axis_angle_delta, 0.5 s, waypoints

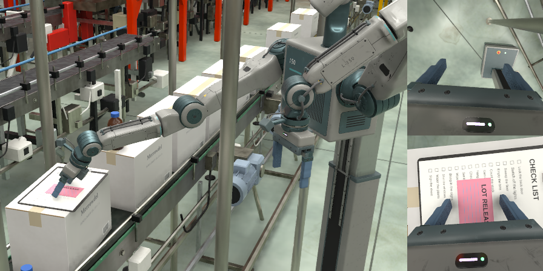R 887 -325 279, 41 -33 -85, -62 -78 0, 93. L 450 379 581, 0 0 -100, 0 -100 0, 110. Camera 1172 1369 1178, -40 -83 -39, -90 42 3

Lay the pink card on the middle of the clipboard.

right position: -0.1 0.1 -0.2; gripper: 8.4
left position: 0.0 0.0 0.0; rotation: 0.64 -0.77 0.05 0.1
